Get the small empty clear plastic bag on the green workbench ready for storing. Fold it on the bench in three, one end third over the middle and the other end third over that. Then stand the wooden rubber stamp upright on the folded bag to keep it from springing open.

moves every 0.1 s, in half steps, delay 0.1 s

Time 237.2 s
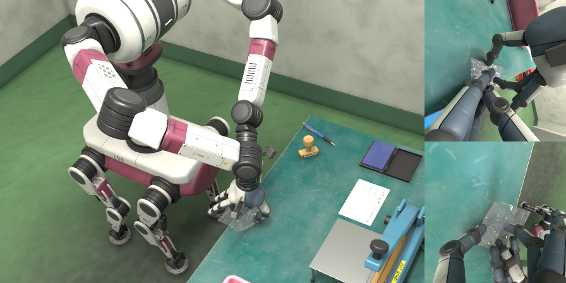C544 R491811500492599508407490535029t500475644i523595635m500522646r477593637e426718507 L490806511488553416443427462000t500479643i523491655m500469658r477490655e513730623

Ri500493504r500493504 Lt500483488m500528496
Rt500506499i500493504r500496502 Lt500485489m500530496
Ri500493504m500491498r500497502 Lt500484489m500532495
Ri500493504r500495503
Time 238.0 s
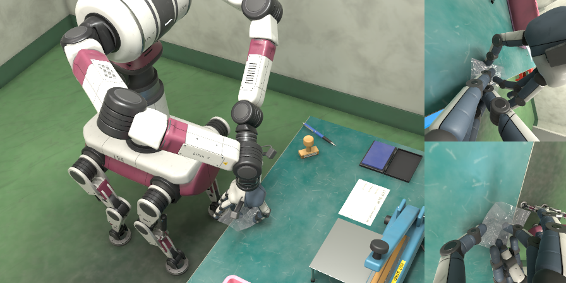C544 R491811500492599508407490535027t500475645i523580644m500520646r477583643e426718507 L489806511488553416443427462000t500479643i523491655m500468658r477490655e513730623

Rt500502500i500508496m500498500r500505497 Lt500484489
R498502500i500509495m500499500r500507496 Lt500482488
R498500502i500508495r500508495 L500506500t500484489
R496496502i500507495r500507495 Lt500483488
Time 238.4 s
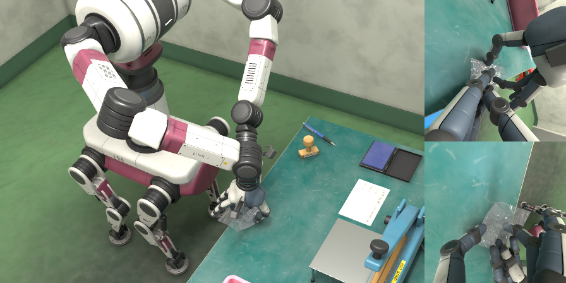C544 R491811500492599508407490535028t500475645i523589640m500520646r477589639e426718507 L489806511488553416443427462000t500479643i523491655m500468658r477490655e513730623

R494496503i500506496r500506496 Lt500485490m500524497
R492496505i500505496r500505496 Lt500484489m500523497
R492494505t500499500i500509493m500503501r500508493 Lm500522498
R490492505 L500506500m500519498
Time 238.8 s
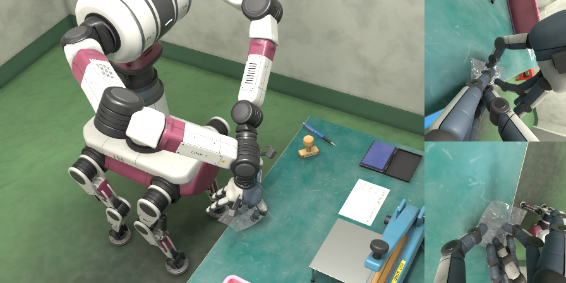C544 R489810501492599508407490535025t500477645i523596634m500520646r477596634e424717506 L490806511489553416443427462000t500478643i523491655m500469658r477490655e513730623

R490490503 Lt500485490m500521498
R492486501 Lm500519498
R494482499m500501500 Lt500484489m500520498
R496478496 Lt500486490
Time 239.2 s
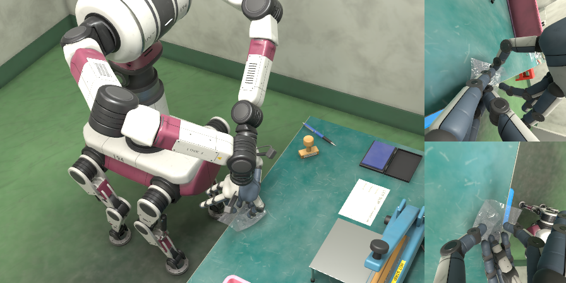C544 R487807501492599508407490535029t500475645i523603629m500522647r477602629e422714505 L489806511489553416443427462000t500478642i523491655m500468658r477490655e513730623

R498480496 Lt500486490m500523498
R498488496 Lm500525497
Lt500484489m500521498
Lt500482488m500521498
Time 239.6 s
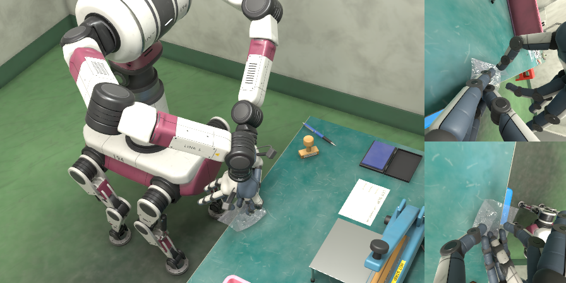C544 R487804501492599508407490535030t500475645i523603629m500523647r477602629e420712505 L490806511489553416443427462000t500479643i523491655m500469658r477490655e513730623

Lt500483489
Lt500483488
Lt500484489
Lt500483488
Lt500484489
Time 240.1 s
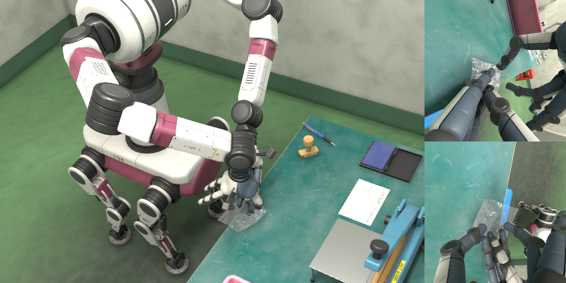C544 R487804501492599508407490535030t500475645i523603629m500523647r477602629e420712505 L489806511489553416443427462000t500479643i523491655m500469658r477490655e513730623

Lt500483488
Lt500484489
Lt500483488
Lt500485489
Lt500483488
Lt500484489
Lt500482488
Lt500484489
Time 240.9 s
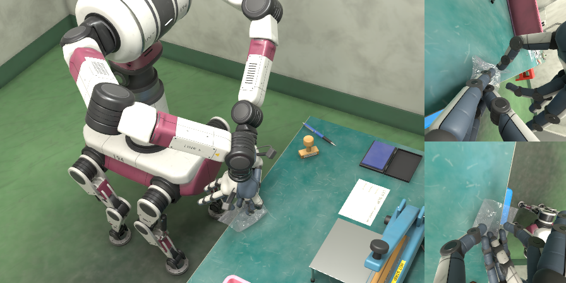C544 R487804501492599508407490535030t500475645i523603629m500523647r477602629e420712505 L489806511489553416443427462000t500479643i523491655m500469658r477490655e513730623

Lt500483488
Lt500484489
Lt500483488
Lt500484489
Lt500483488
Lt500484489
R500502498500504498500 Lt500483488
R498504496500510498500 Lt500484489
R495506490498518496500 Lt500483488
R493508487497526492500 Lt500484489
R493510487495526492500 Lt500483488
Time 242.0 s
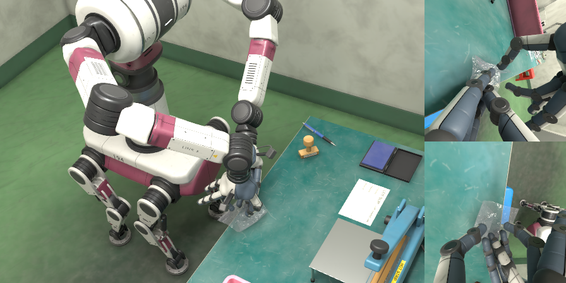C544 R486804500494600508409491541030t500475645i523603629m500523647r477602629e419712504 L489806511488553416443427462000t500479643i523491655m500469658r477490655e513730623

R495510492495522492500 Lt500484489
R496512496497516494500 Lt500483488
R496512500498512496500 Lt500485489
R498512502498506498500e492508497 Lt500483488
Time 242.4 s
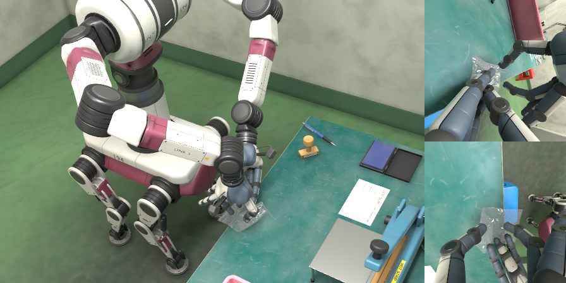C544 R485806498501600505417498556030t500475645i523603629m500523647r477602629e415711503 L489806511488553416443427462000t500479643i523491655m500469658r477490655e513730623

R500510502498502498500 Lt500484489
R498508502 Lt500482488
R498508500 Lt500484489
R498508500 Lt500483488
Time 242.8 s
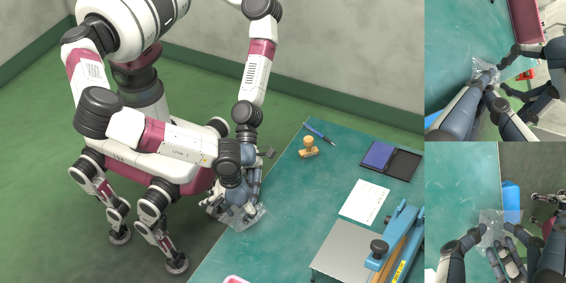C544 R485808498503600504419500558030t500475645i523603629m500523647r477602629e413712502 L489806511489553416442427462000t500479643i523491655m500469658r477490655e513730623

R500506502 Lt500484489
R500504502 Lt500483488
R500504502 Lt500484489
Lt500483488
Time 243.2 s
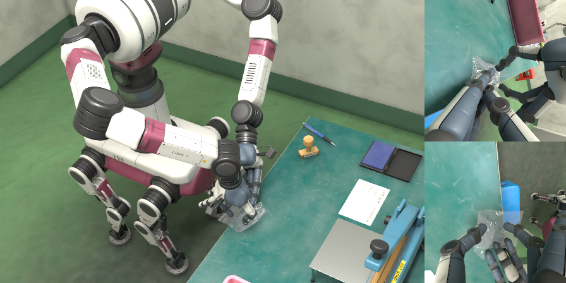C544 R484810499503600504419500558030t500475645i523603629m500523647r477602629e413713502 L489806511489553416443427462000t500479643i523491655m500469658r477490655e513730623

Lt500484489
Lt500483488
Lt500484489
Lt500483488
Lt500484489
Lt500483488
Lt500484489
Lt500483488
Lt500484489
R500502498 Lt500483488
Lt500484489
R500504500 Lt500483488
R500506502 Lt500484489
R498508502 Lt500483488
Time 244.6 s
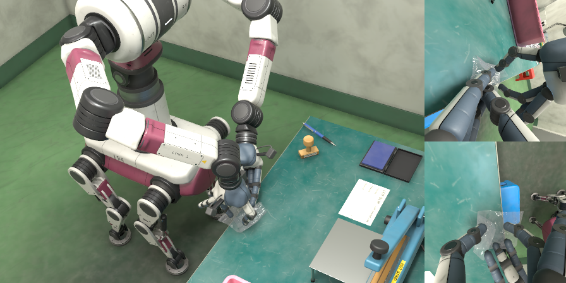C544 R484810499503600504419500558030t500475645i523603629m500523647r477602629e414713502 L489806511489553416443427462000t500479643i523491655m500469658r477490655e513730623

R498508502 Lt500484489
Lt500483488
R500506502 Lt500484489
R500508500 Lt500483488
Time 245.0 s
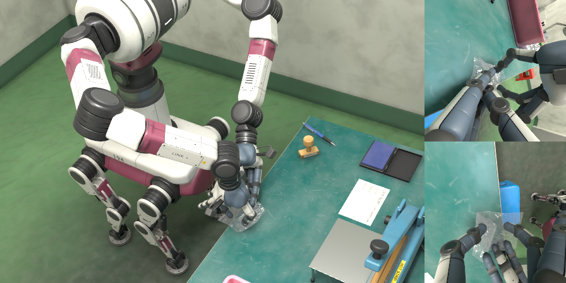C544 R484811499503600504419500558030t500475645i523603629m500523647r477602629e414713502 L489806511489553416442427462000t500479643i523491655m500469658r477490655e513730623

R500508500 Lt500484489
R500506500t500501500 Lt500483488
R500506500 Lt500484489
Lt500483488
